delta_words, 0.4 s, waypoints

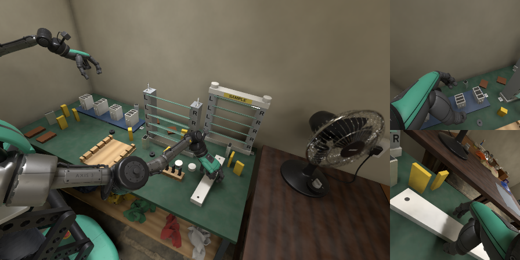R 143 698 553, 1 100 -2, 89 -1 -46, 70, tips 14 4 124, 24 89 126, 6 89 125, -10 40 66, -22 39 60. L -478 403 904, 42 90 -15, -34 0 -94, 65, tips 15 -6 124, 24 -86 125, 6 -87 125, -10 -41 66, -22 -39 59. Base. Camera 721, 6 62 78, 99 -10 0

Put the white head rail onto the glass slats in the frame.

R down 16 open 1i500500500m500500500r500500499l500500500 L right 0 open 1t500500500i500499500m500499500r500500500l501500500 B500500500
